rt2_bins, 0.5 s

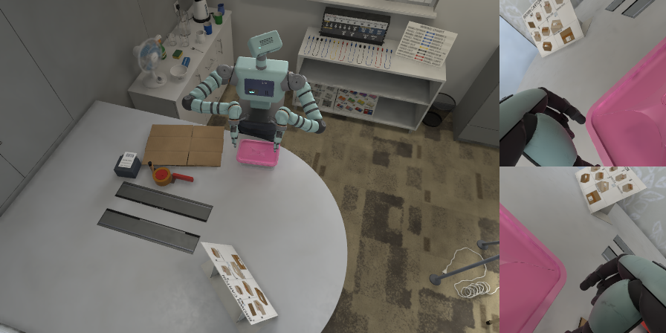R 429 -85 1203, 0 5 -100, 100 -1 0, 38, tips 9 5 104, 13 74 106, 5 37 62. L 429 157 1202, 0 -6 -100, -100 -1 0, 38, tips 9 -5 104, 13 -73 106, 5 -37 62. Base. Camera 1660 230 2758, -56 -11 -82, -16 99 -2

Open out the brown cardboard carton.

0 146 39 130 123 128 128 135 129 128 128 128 128 128 128 128 128 146 98 131 120 128 127 134 128 128 128 128 128 128 128 128 128 128 128 128
